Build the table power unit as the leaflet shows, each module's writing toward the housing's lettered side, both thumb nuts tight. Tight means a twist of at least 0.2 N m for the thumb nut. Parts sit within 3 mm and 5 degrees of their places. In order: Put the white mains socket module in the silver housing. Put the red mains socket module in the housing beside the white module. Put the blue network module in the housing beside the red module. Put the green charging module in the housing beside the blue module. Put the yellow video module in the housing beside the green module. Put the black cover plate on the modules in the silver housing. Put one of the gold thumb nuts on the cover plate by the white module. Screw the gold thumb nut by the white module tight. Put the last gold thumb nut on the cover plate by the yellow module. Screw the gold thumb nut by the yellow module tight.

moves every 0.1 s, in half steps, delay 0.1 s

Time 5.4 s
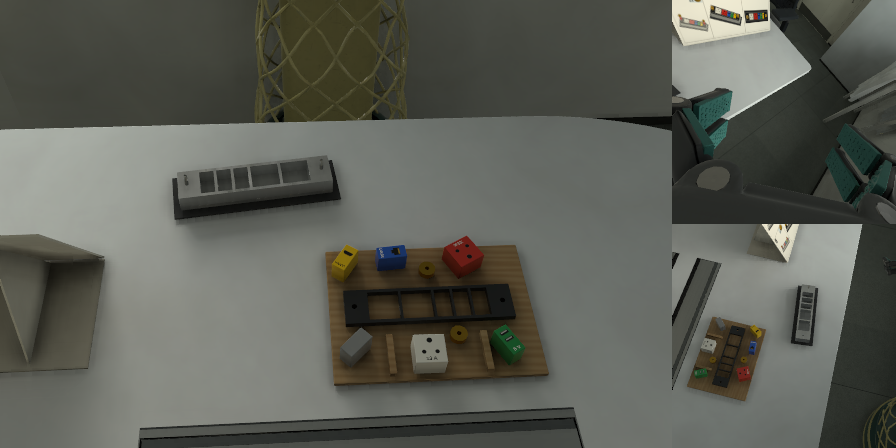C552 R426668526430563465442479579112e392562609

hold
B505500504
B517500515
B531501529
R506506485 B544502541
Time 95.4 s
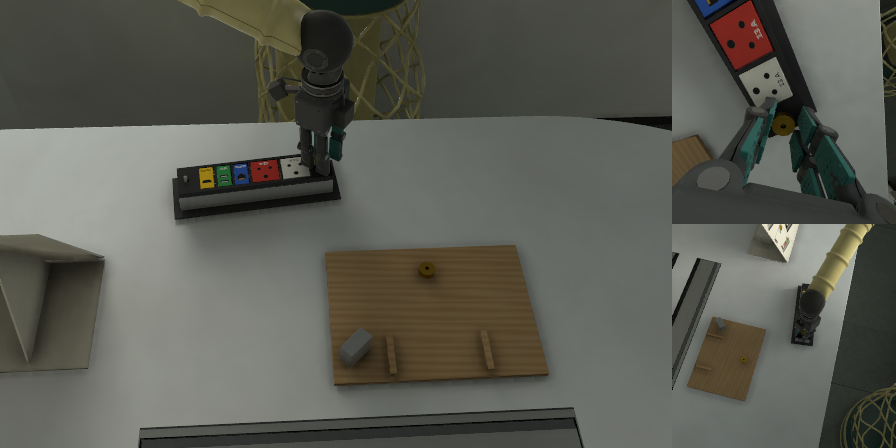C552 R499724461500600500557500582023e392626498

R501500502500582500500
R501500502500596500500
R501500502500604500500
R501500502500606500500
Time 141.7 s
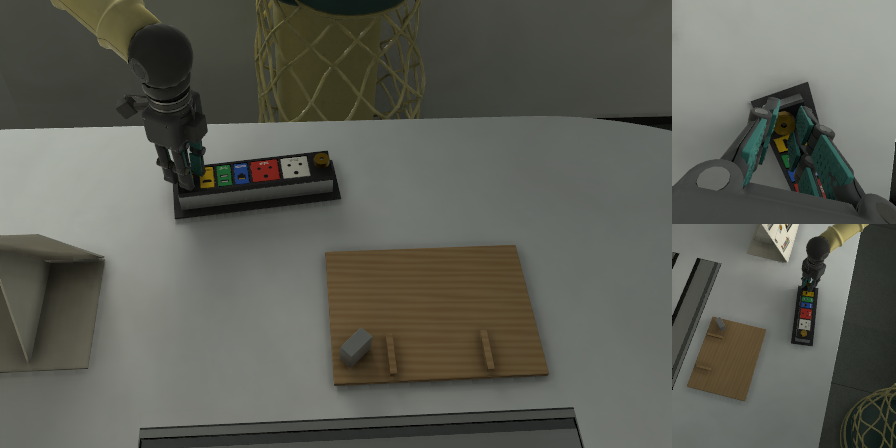C552 R444724451500600500545500589022e358636531

R501496502500484500514
R501496502500464500510e496510501
R501496502500438500500
R501500502501418502500
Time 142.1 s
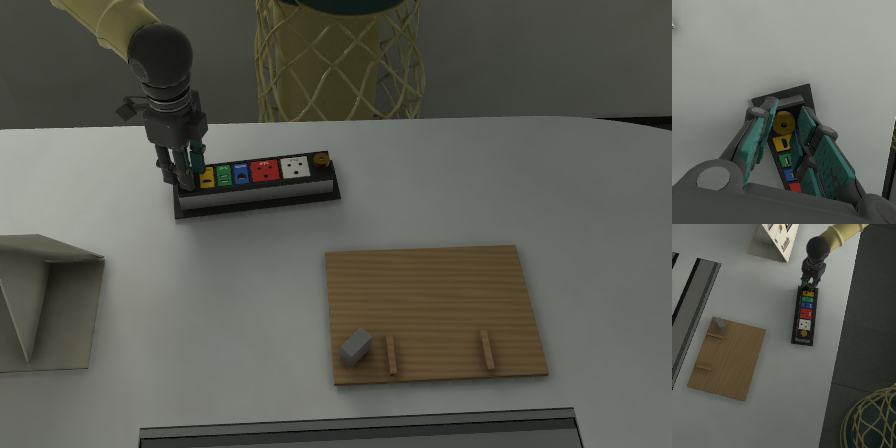C552 R444723451500600499534500594032e358637531

R500502500500406503500
R502500499498400501500
R501498502500396500500
R501498502501396502500
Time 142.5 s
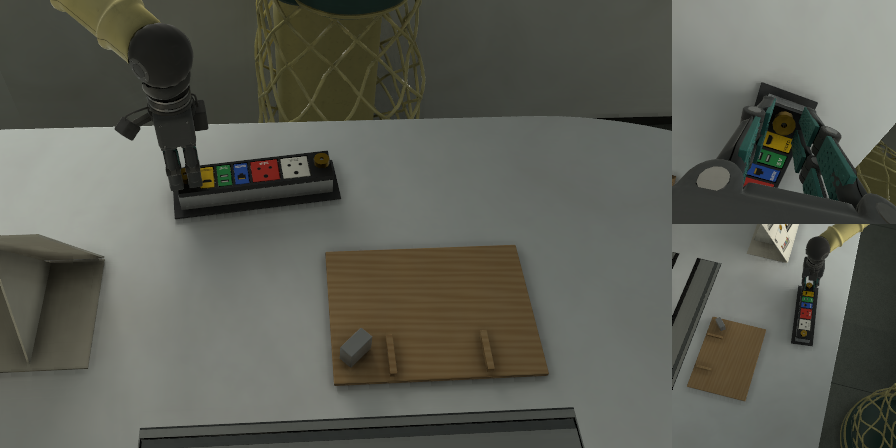C552 R444723451500600499460501592032e357639531

R501500502500398503500e496512501
R503500500498398501500
R501500502500398500500
R501498502501396502500
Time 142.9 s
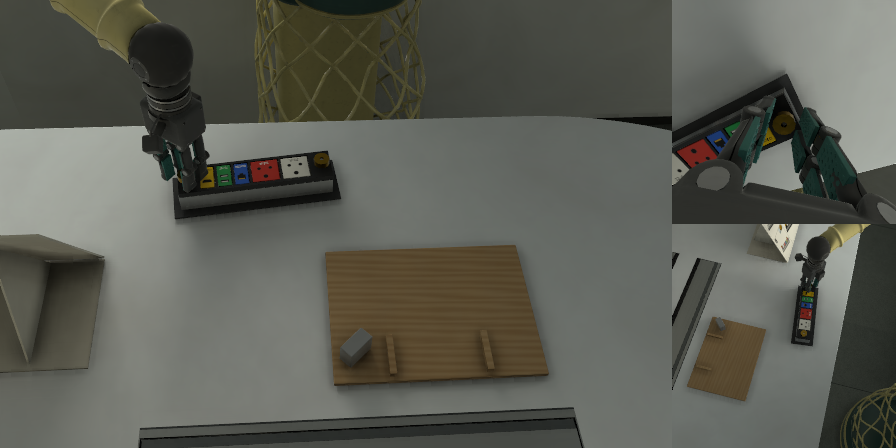C552 R444723451500600499412501547032e357641531

R503498500501398502500
R503498500501398502500
R501500502500398500500
R501500502498398501500
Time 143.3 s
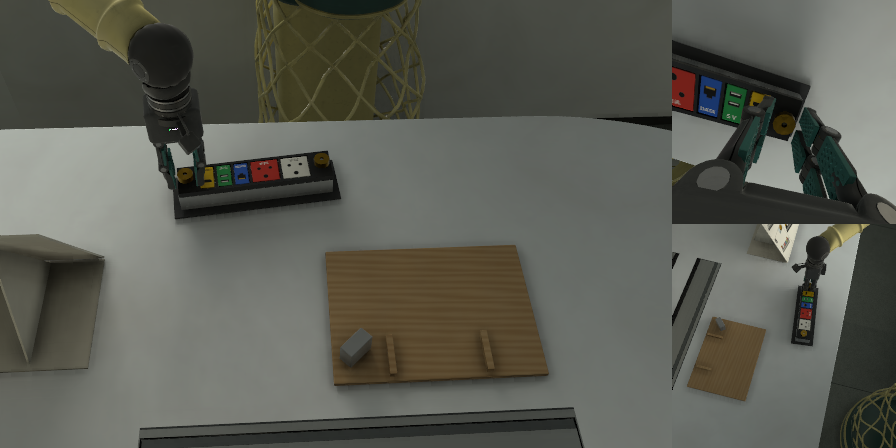C552 R444723451500600500404500473032e357641530

R501500502498396501500
R501500502501396502500e497512500
R503498500501398502500
R502498499501398502500
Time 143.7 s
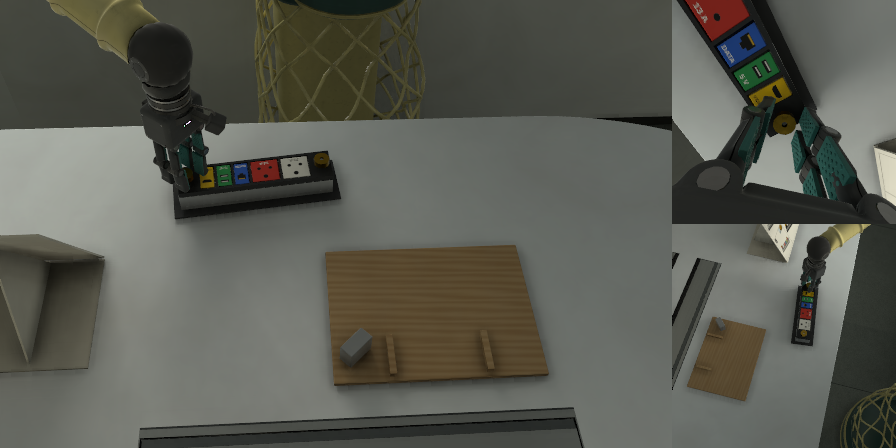C552 R444724452500600499450500414032e356643531

R500498500498396501500
R501500502498398501500
R501500502501398502500
R501500502501398502500
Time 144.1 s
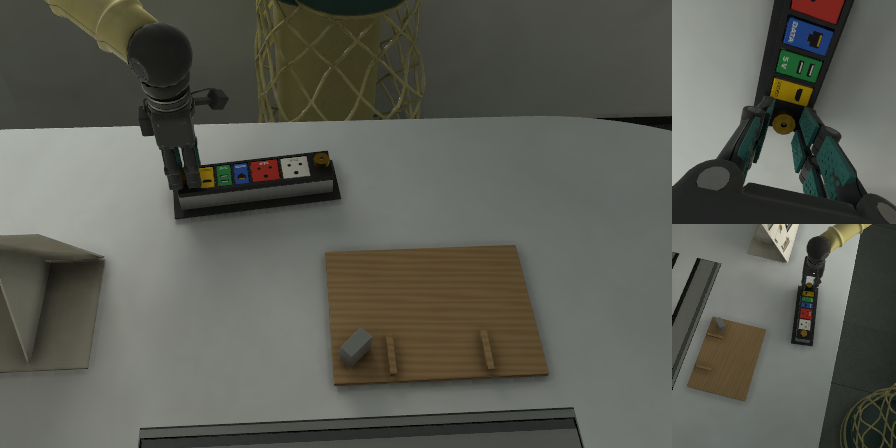C552 R444723451500600499523499403032e356645531

R503498500501398502500
R501498502498398501500
R501498502498398501500
R501500502501398502500
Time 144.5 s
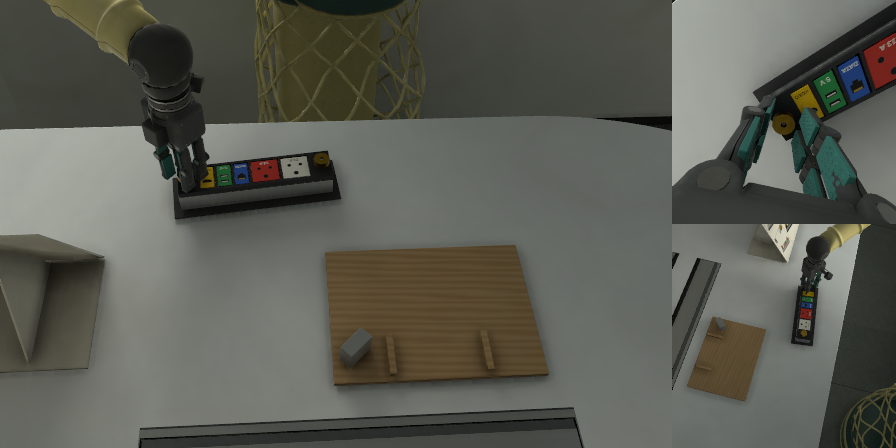C552 R444723451500600499589499454032e355646531

R502498499501396502500
R502498499500398500500
R501500502498400501500
R501500502500406503500
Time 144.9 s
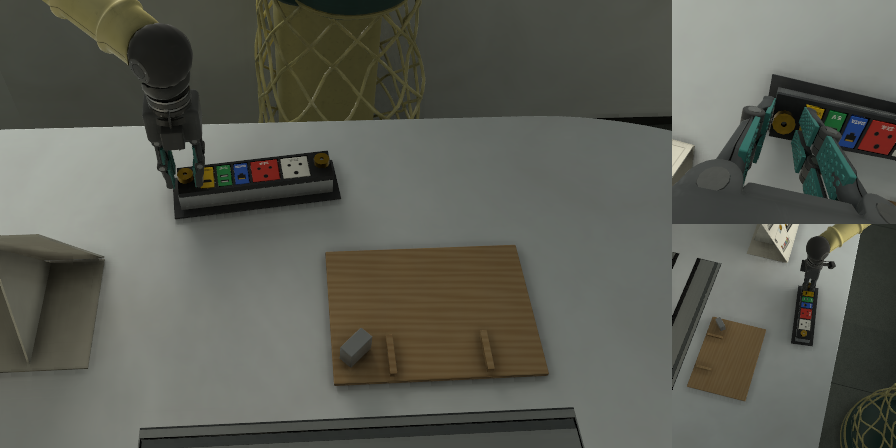C552 R444723451501600500598500519032e355646531

R501500502501432502500
R503500500500470500500
hold
R501498502500500500500
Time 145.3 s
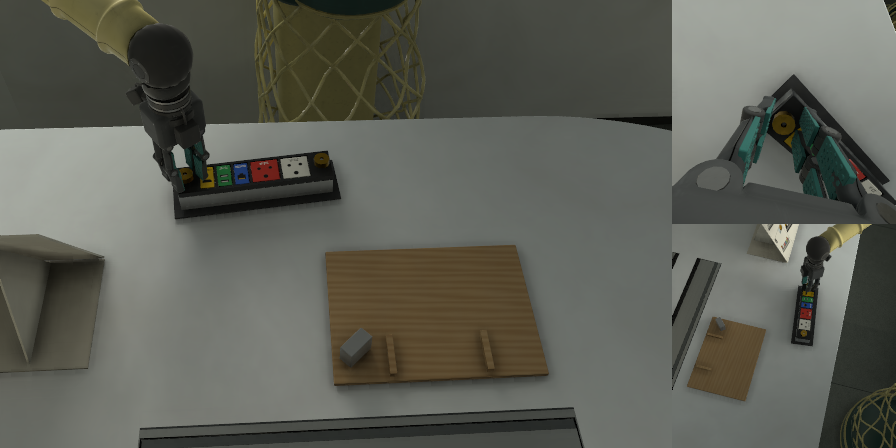C552 R444724451500600499578500563032e355646531

hold
R503498500500500500480
R501498502500510500500
R501498502500526500500
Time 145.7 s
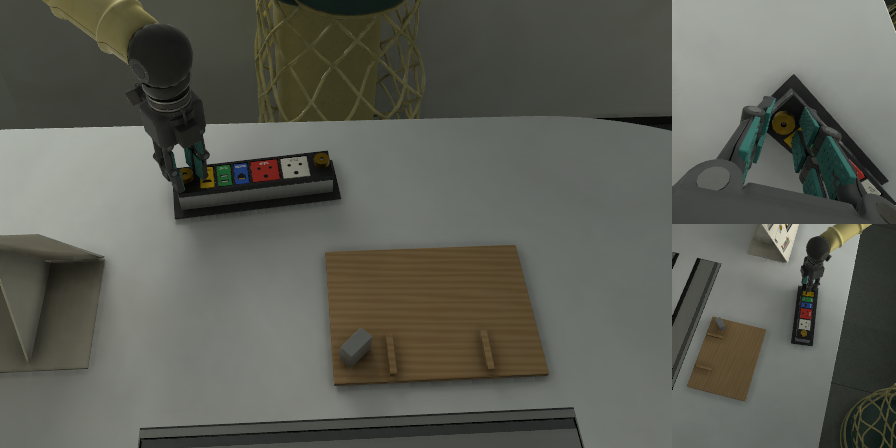C552 R444723451500600500578500563030e355646531

R501500502500550500500e500508497
R501500502500574500500
R501500502499590498500
R501500502499598498500
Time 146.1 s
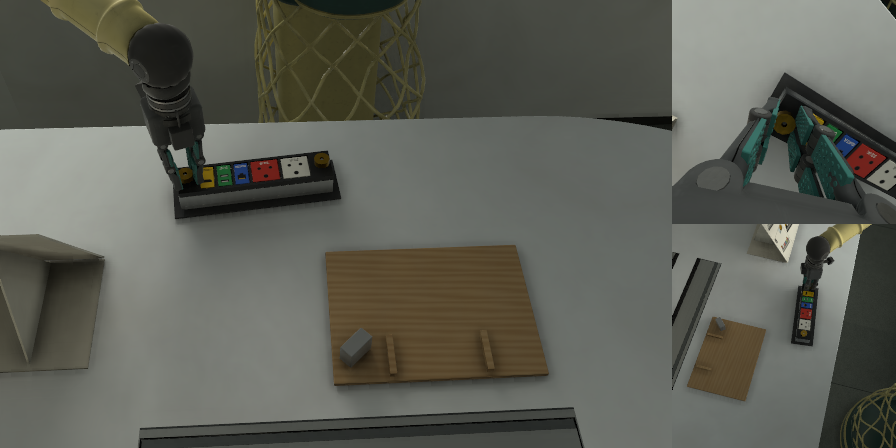C552 R444723451500600500595500532022e355647530

R501500502500602497500
R501500502500602497500
R501500502499602498500
R501498502499602498500
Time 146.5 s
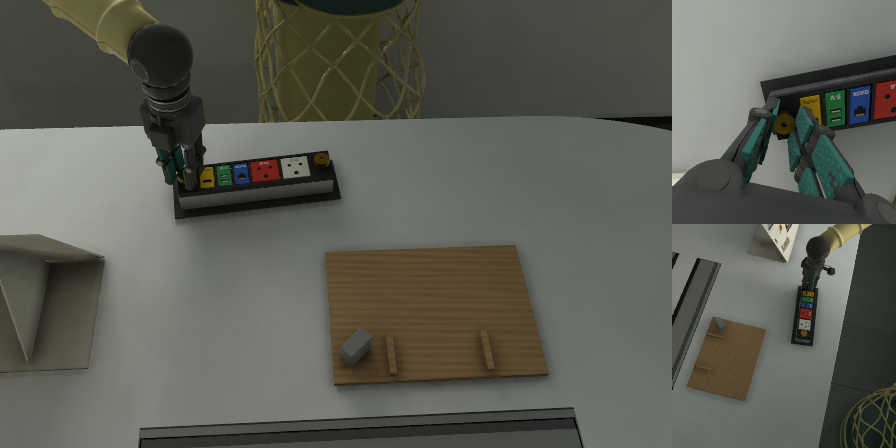C552 R444723451500600500592500460022e356646531

R503498500499602498500
R503498500499600498500
R503498500499600498500
R501498502499602498500
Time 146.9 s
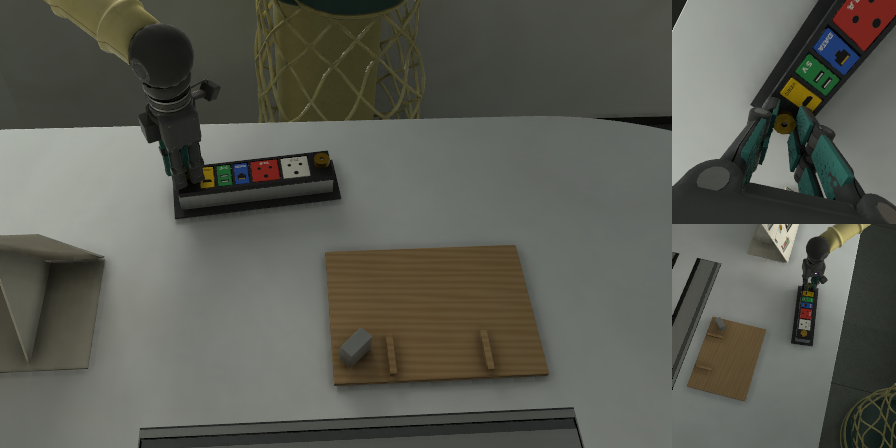C552 R444723451500600500531500405022e356644530

R501498502499602498500
R501498502499602498500
R503498500499602498500
R503498500499602498500
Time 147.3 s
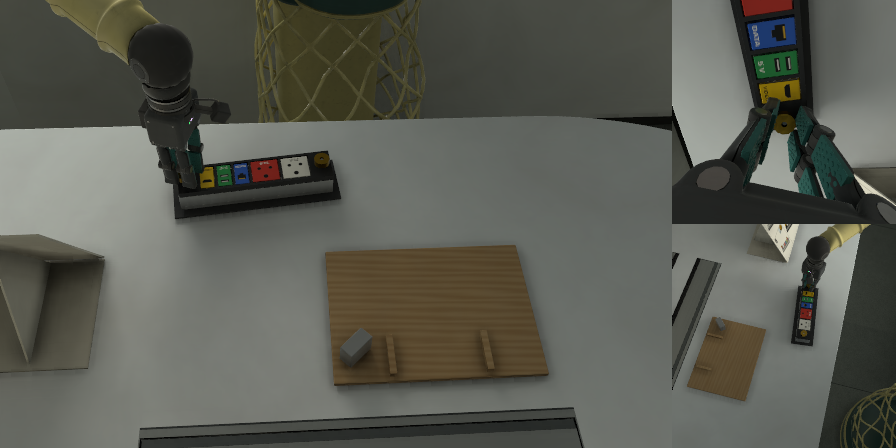C552 R444723451500600500457500410022e356643530

R502498499499600498500
R502498499499602498500e498502501
R502498499499602498500
R500498500499602498500
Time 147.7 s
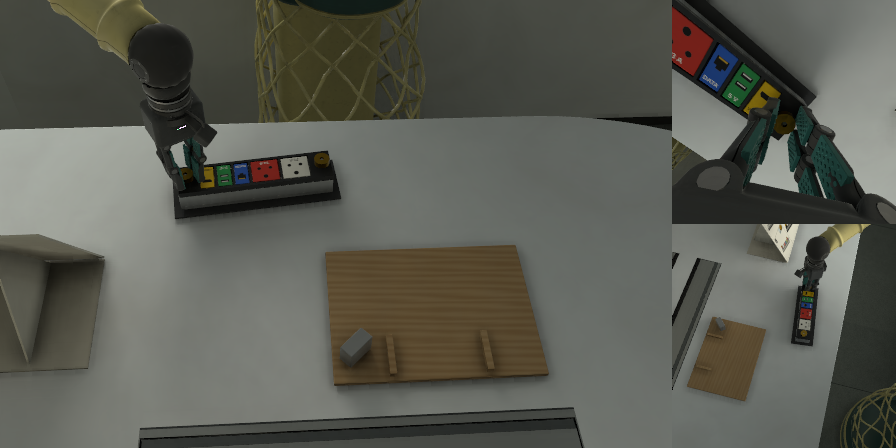C552 R444724452500600500410500455022e357642530

R500498500499602498500
R500498500499602498500
R500498500499602498500
R500498500499602498500
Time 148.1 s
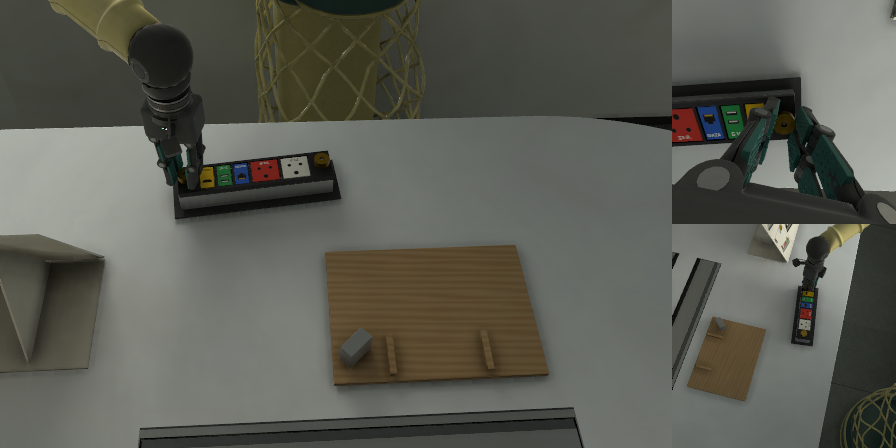C552 R444724451500600500404500529022e357641531

R500498500499602498500
R500498500500602500500
R501498502500602500500e502496499
R501498502500602500500
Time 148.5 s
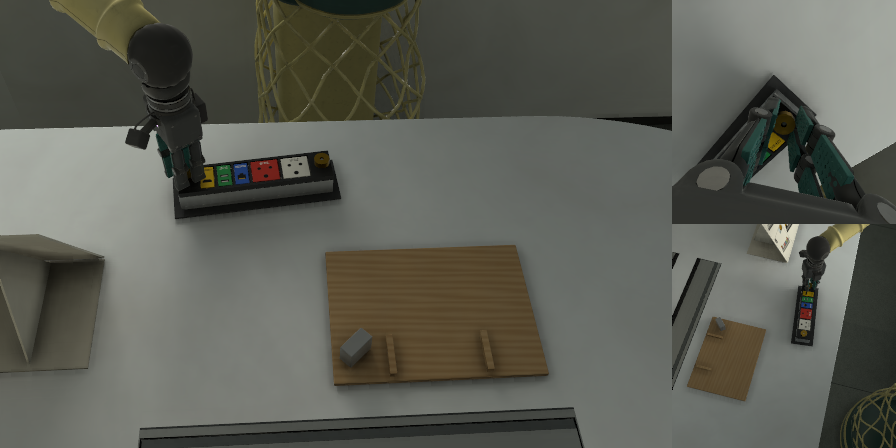C552 R444724451500600500450501587022e357639531

R500498500499598498500
R500498500499596498500
R500498500500582500500
R500498500500546500500
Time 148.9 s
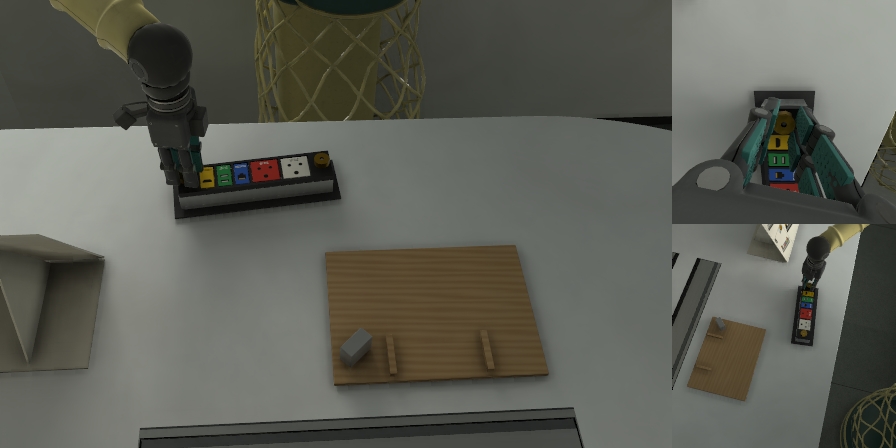C552 R444724451500600499529501596022e358637531

hold
hold
R500498500500484500515
R500498500500464500510
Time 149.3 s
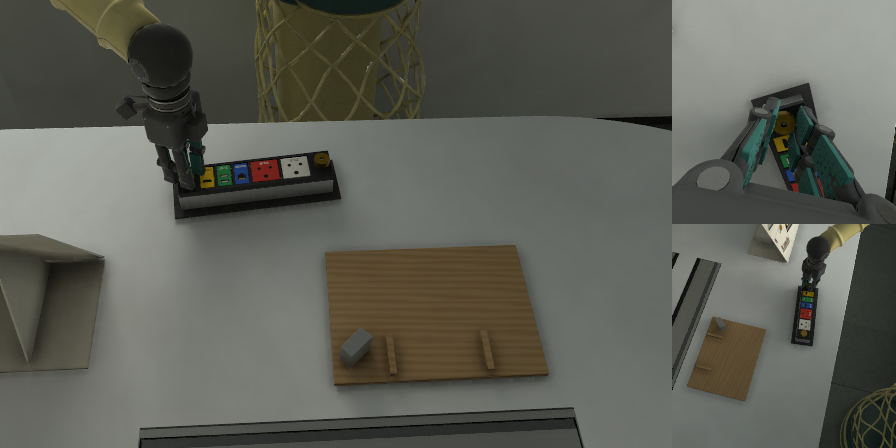C552 R444724451500600499540500592022e358637531

R500498500500438500500
R501500502501416502500
R501498502500402503500
R503498500498396501500e496514501
